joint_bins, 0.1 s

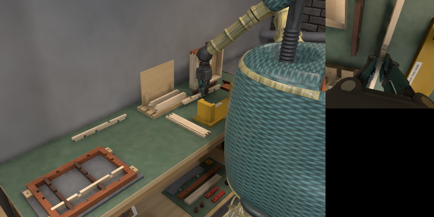R joints 153 62 -8 110 -75 -48 127, 562 -603 50, -1 0 -100, -95 32 1, 11. Torso joints 656. Base. Camera -78 879 876, 46 -73 -51, -85 -52 -2

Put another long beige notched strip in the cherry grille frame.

128 124 133 134 128 126 121 1 127 128 128 128
